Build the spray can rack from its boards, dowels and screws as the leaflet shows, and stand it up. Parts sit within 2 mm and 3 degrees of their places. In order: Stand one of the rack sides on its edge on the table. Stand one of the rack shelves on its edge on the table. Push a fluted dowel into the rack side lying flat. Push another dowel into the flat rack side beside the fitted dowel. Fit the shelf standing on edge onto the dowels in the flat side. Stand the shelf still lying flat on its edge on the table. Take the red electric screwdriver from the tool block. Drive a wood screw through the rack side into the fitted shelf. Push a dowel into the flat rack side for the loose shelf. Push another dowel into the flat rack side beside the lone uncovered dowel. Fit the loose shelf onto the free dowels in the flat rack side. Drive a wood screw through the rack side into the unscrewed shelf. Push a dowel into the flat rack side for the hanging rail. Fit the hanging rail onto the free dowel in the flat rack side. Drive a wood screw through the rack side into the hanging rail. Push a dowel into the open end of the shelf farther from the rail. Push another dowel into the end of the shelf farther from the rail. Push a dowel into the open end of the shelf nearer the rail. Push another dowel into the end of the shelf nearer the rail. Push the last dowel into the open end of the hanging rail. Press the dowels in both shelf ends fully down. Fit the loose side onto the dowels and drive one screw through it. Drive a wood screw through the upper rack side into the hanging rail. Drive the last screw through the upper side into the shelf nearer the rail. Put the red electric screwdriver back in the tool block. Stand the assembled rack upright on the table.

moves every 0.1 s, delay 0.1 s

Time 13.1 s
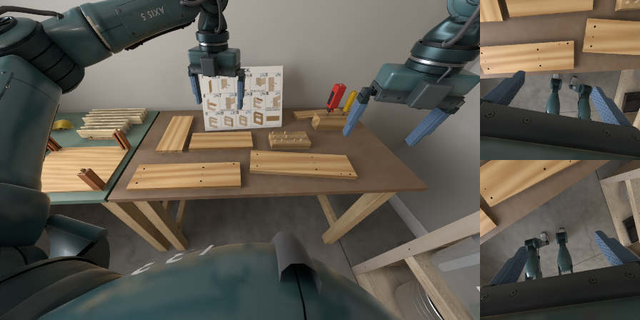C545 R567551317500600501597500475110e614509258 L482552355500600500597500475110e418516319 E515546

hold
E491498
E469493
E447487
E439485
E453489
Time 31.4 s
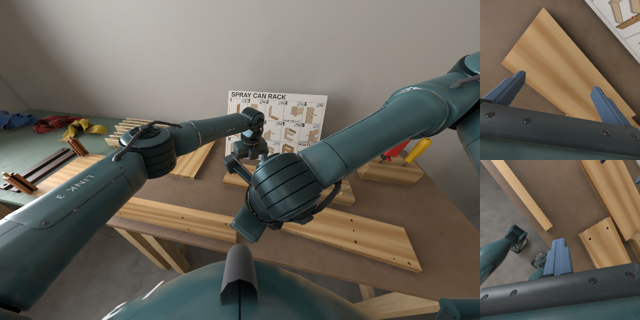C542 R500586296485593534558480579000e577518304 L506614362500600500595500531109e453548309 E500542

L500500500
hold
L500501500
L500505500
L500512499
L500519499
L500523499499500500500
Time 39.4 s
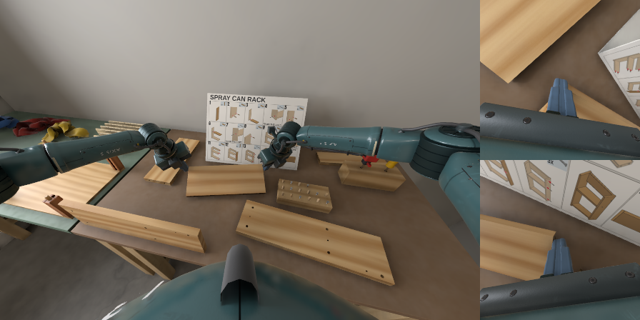C542 R520614366480593530588504547000e587543303 L442615364517594531587471540000e386548289 E500542

R482478502 L494478504
R482480500 L494480502
R483483497 L495483498
R485486493 L496486494
R488490486 L500489487
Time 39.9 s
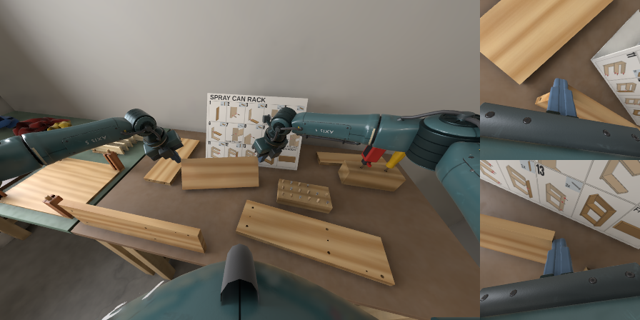C542 R514605366480593530588504547000e584539305 L436605365517594531587471540000e383545287 E500542

R492492479 L503492480
R494496474 L506496475
R495498474 L507499475
R495501482 L506502482
hold
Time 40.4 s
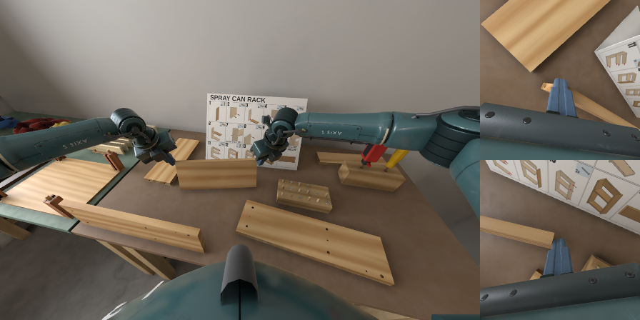C542 R513601357479593531588504547000e588537303 L435601356517593532587471540000e378543281 E500542

R494504497
hold
R494504497499498501500 L505506497
R495504492e500499500 L506505493499501499500
R495503487e502498499 L506505488
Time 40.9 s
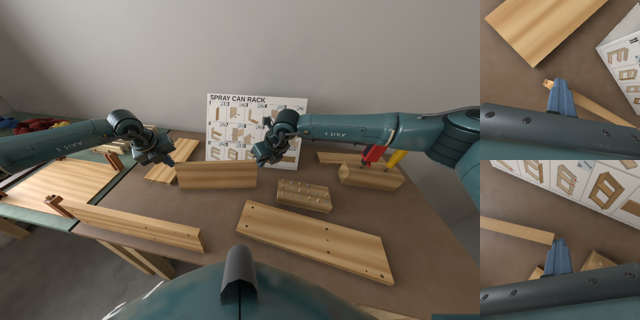C542 R513601356479593531588504548000e589536303 L435600354517593533587470540000e377543280 E500542

R495503484e503497498 L506505484
R495502485 L506505485e496498495
R494502490 L506505490e497499496
R494502495
hold
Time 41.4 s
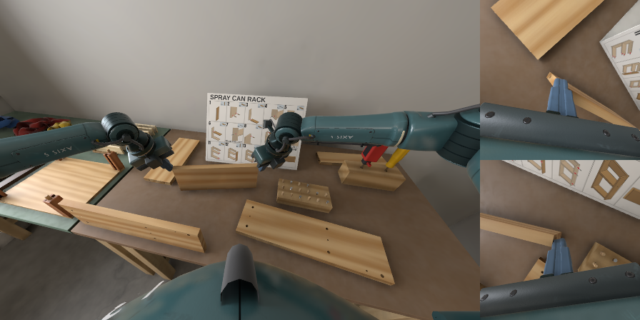C542 R513601350479593531588504548000e591535301 L435600349517593533587470540000e374542276 E500542

hold
R503502498 L497505499
R511499499 L491503498
R514484499 L489490499
R513470497499500500519 L492473500
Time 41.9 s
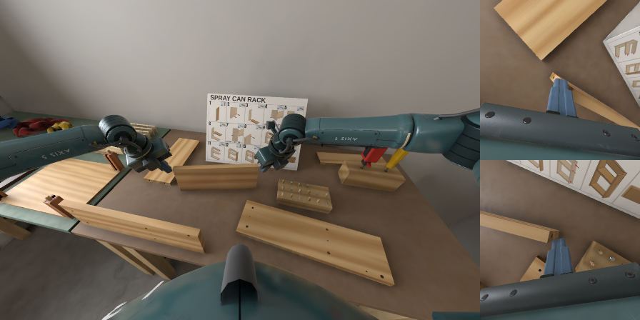C542 R516601349478593530587505549000e593535300 L433601348518593531587470539000e374543275 E500542

R521479490498500498500 L495470499
R532500484496500497500 L498478499
R541516480495500496500 L500488500
R543522478495500495500
R543524477495500495500
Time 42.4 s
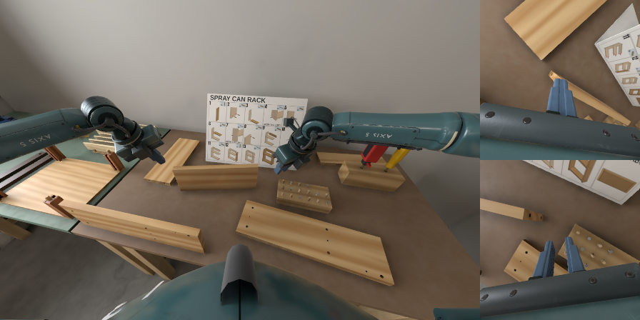C542 R531598343482595525587504548019e603532292 L431590348518593531587470539000e372539273 E500542

R543524477495500495500
R539522480495500496500
R534519482496499496500
R527515486497500497500
R521511489497500498500
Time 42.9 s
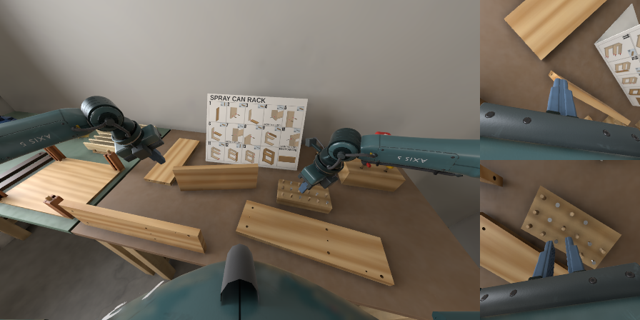C542 R551609332489598518587501549019e615536281 L431590348518593532587470539000e372539273 E500542

R514507493498500498500
R509505496
hold
R501501499
hold
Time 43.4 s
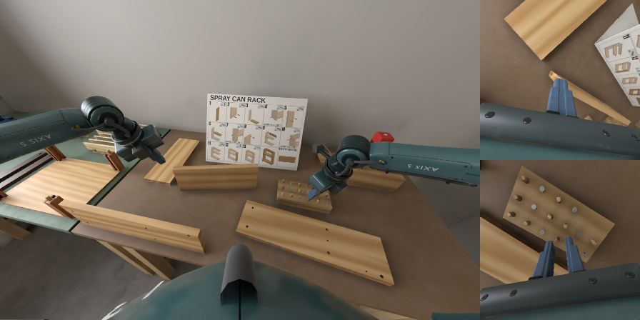C542 R556612330491598516587500549019e618538276 L431590348518593532587470539000e372539273 E500542

hold
R497499501
R494500501
R495505501
R497512501500500501500
R499515501
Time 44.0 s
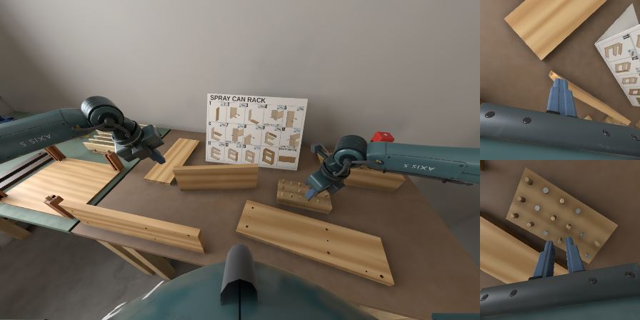C542 R555612330492598516587500549019e617538277 L431590348518593532587470539000e373539273 E500542

R500513500
R500507499
hold
R500500500
R500500500500500500481
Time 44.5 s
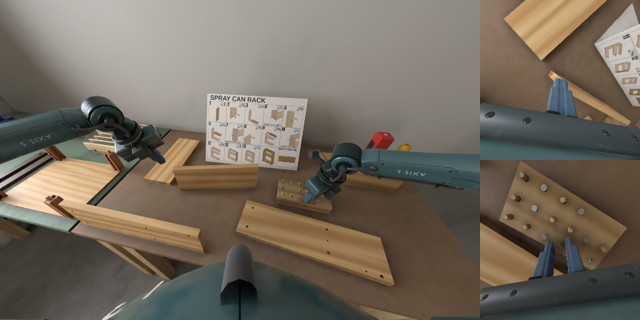C542 R554617330491598516587501549019e617540278 L431590348518593532587470539000e372539273 E500542

hold
hold
hold
hold
hold
R500494500e500494500 Le499500500
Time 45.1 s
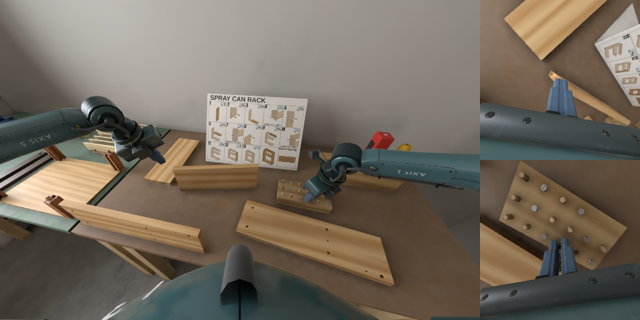C542 R554617330491598516587501549006e617540278 L431590348518593532587470539000e372539273 E500542

R499487500
R496480498
R490479494
R476486485
R462495476
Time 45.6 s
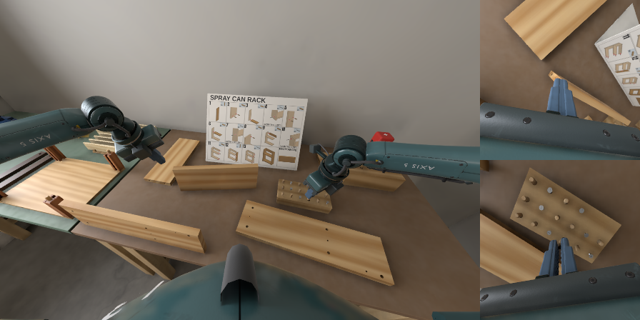C542 R553610329491598516587501549006e617537278 L431590348518593532587470539000e372539273 E500542

R454501472
R453502471
R454502471500500500500e472499529
R454502472
R454503476
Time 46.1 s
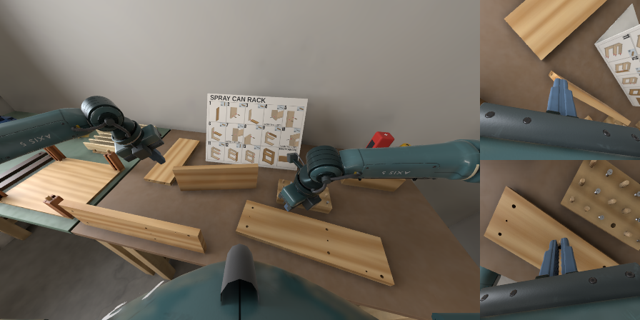C542 R531609315491598516587500548006e607536290 L431590348518593532587470539000e372539273 E500542

R455504481500500500500
R458507490
R463509498
R470509503
R476508504
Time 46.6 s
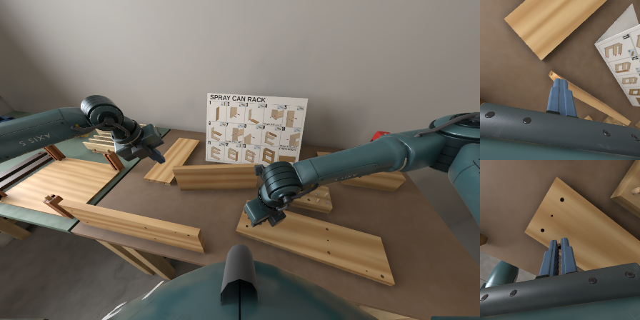C542 R509612307492598515587500548006e586539304 L431590348518593532587470539000e373539273 E500542

R484506504
R490503502
R496501501
hold
hold
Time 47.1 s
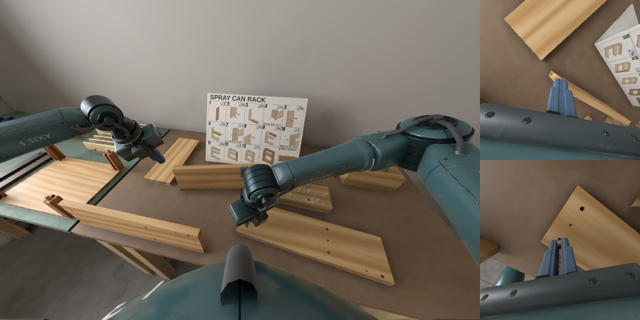C542 R501615308491598515587500549006e578542307 L431590348518593532587470539000e372539273 E500542

hold
R499505500
R498510499
R498512499
R499510499
R500506500
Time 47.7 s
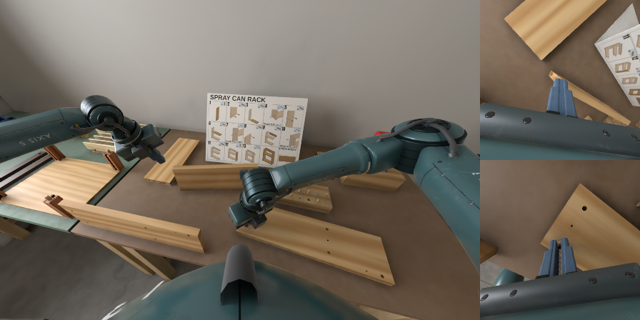C542 R500618308491598515587500548006e577544307 L431590348518593532587470539000e372539273 E500542

R500503500500500500510
R500503500500500500507
hold
hold
R500498500
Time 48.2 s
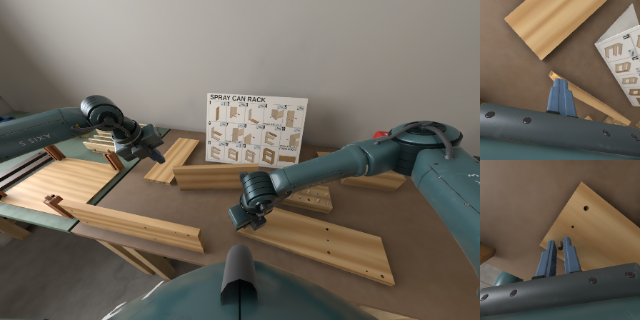C542 R500620308491598516588500548013e577545307 L431590348518593532587470539000e372539273 E500542

R500491500
R500484500
R500487500
hold
hold
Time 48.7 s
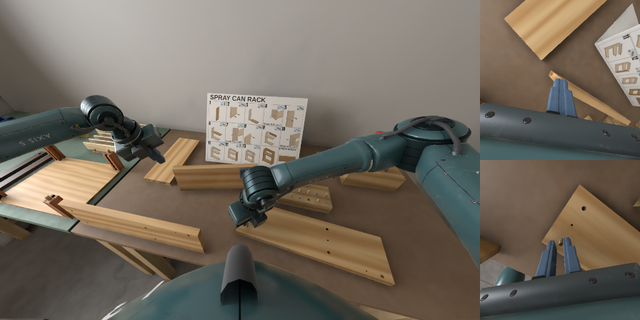C542 R500615308491598516587500549013e578542307 L431590348518593532587470539000e372539273 E500542

R500500500500500500487
R500500500
hold
hold
R500502500
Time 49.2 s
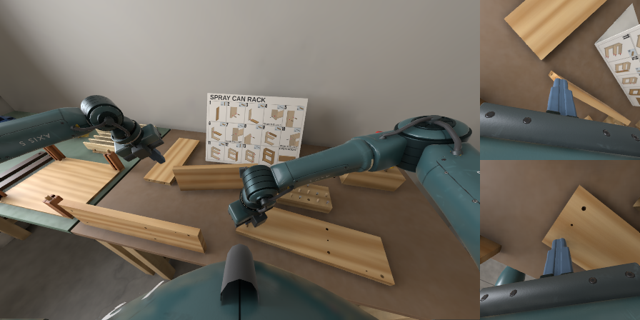C542 R500615308491598516587500549000e578542307 L431590348518593532587470539000e372539273 E500542

R500507500
R500514500
R500517500
R500519500
R500517500
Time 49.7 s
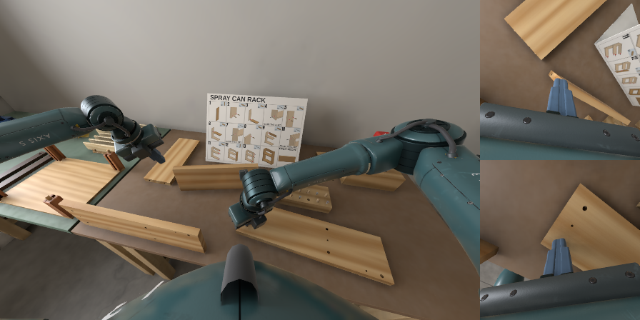C542 R500618308491598516587500548000e577544307 L431590348518593532587470539000e372539274 E500542

hold
hold
R500509500 L499501502
R501502500499500499519e498496501
R506491499
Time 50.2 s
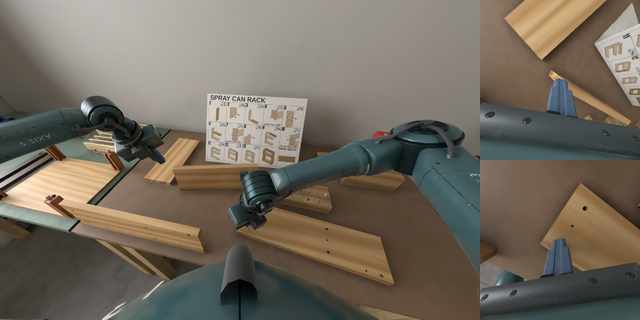C542 R500618308491598516587500548000e577544307 L431590348518593532587470539000e372539274 E500542

R515480498
R529477497500500501500
R541482499
R545490510499500500500
R542497523
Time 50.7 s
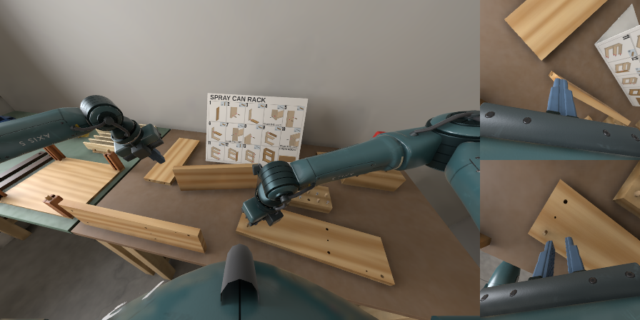C542 R511611307491598516588500548019e589538302 L431590348518593532587470539000e372539273 E500542

R538501534
R536503538
R532504537
R528504532
R523503526
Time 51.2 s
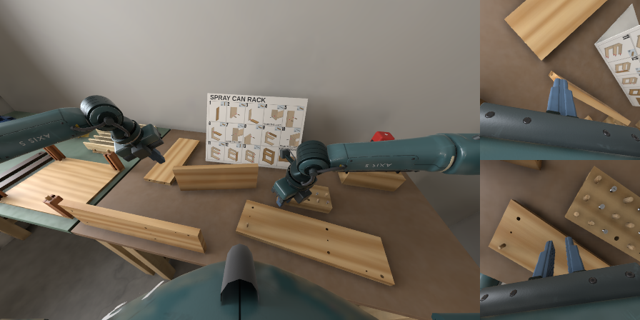C542 R531610323491598515588500548019e604537292 L431590348518593532587470539000e372539273 E500542

R518501520
R512501514
R507501508
R503501504
hold
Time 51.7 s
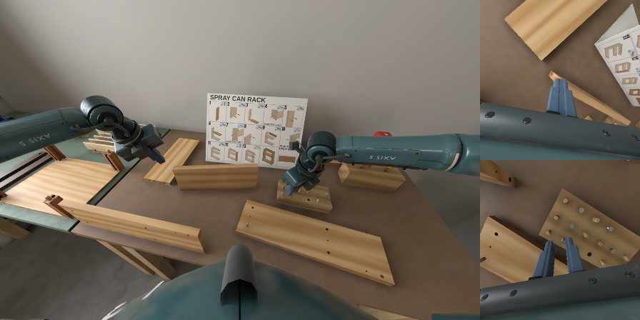C542 R539611333491598515587500549019e607537289 L431590348518593532587470539000e372539273 E500542

hold
R501506500
R502512500
R502515500
R501513500
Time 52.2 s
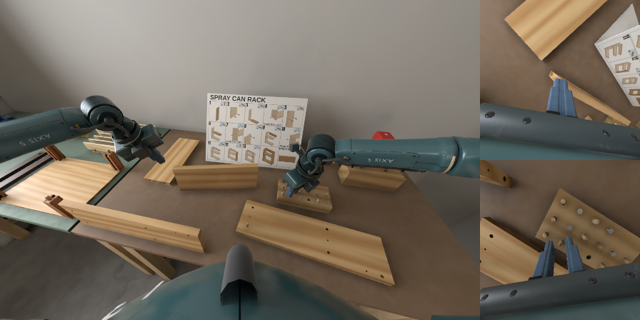C542 R540615333491598515587500548019e607539289 L431590348518593532587470539000e372539273 E500542

R500507500501500501500
hold
R500500500500500500500
R500500500500500500481
Re499496502
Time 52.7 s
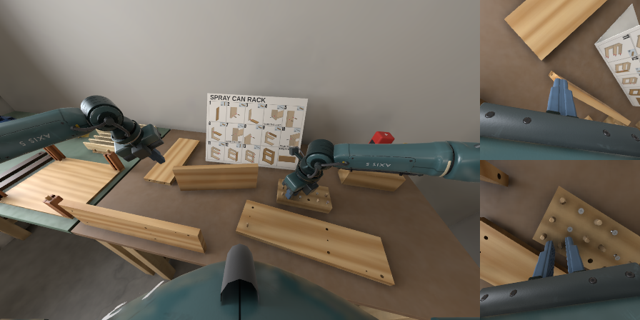C542 R540617334491598516587500548018e607540289 L431590348518593532587470539000e372539273 E500542

R500500500
hold
hold
hold
hold
